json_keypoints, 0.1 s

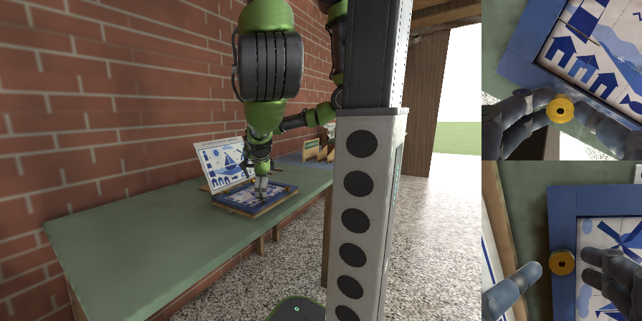R 403 -140 64, -1 0 -100, -100 -7 1, 36, tips 0 -27 145, 12 26 147, -12 26 147. L 212 40 63, 0 0 -100, 44 -90 0, 17, tips 0 18 145, 12 -16 146, -12 -16 146. Base. Camera -235 656 358, 65 -73 -21, -75 -66 -3
{"right": {"points": [404.3, -140.0, 184.2, 431.4, -137.9, 63.9, 375.2, -141.9, 64.4], "thumb": [0.0, -27.4, 145.5], "index": [11.5, 26.0, 146.6], "middle": [-11.5, 26.0, 146.7]}, "left": {"points": [211.6, 39.6, 182.7, 219.8, 23.1, 62.6, 203.3, 56.4, 62.7], "thumb": [0.0, 18.4, 144.8], "index": [11.5, -15.7, 145.9], "middle": [-11.5, -16.1, 145.9]}, "base": [0.0, 0.0, 0.000]}

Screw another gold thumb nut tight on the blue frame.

{"right": {"points": [406.3, -139.5, 171.8, 433.4, -137.3, 51.5, 377.0, -141.4, 52.0], "thumb": [0.0, -27.5, 145.4], "index": [11.5, 25.7, 146.5], "middle": [-11.5, 26.1, 146.7]}, "left": {"points": [211.3, 40.2, 180.4, 216.1, 30.6, 60.4, 206.3, 50.1, 60.4], "thumb": [0.0, 11.5, 142.7], "index": [11.5, -9.8, 143.9], "middle": [-11.5, -10.9, 144.1]}, "base": [0.1, 0.0, 0.000]}
